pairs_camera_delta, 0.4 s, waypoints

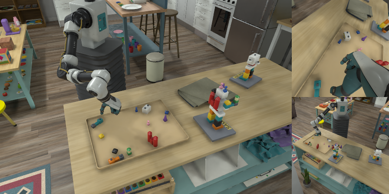R -192 82 1093, -31 71 64, 90 -1 44, 50, tips 15 3 124, 15 91 125, 6 44 75, -10 40 66, -21 39 59. Base. Camera 833, -1 -79 -62

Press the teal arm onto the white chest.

position x=-57 y=+16 z=+13 rotation rx=+8.3 ry=-7.3 rz=-22.7 grip=+1 thumb thumb_x=+0 thumb_y=+0 thumb_z=+1 index index_x=+0 index_y=+0 index_z=+0 middle middle_x=+0 middle_y=+0 middle_z=+0 ring ring_x=+0 ring_y=+0 ring_z=+1 little little_x=+1 little_y=+0 little_z=+0 | base forward=+0 left=+0 turn_left=+0.0
